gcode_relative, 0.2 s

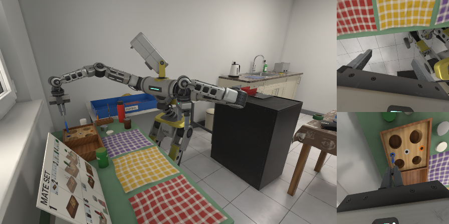R 550 -418 212, 0 0 -100, -94 34 0, 7. L 250 320 242, 0 0 -100, -64 -77 -1, 110. Base. Camera 902 746 592, -73 -58 -35, -62 78 -1

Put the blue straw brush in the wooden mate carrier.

T1 G91 G1 X2.2 Y0.6 Z-12.3 A0.0 B0.0 C0.0 S7.2
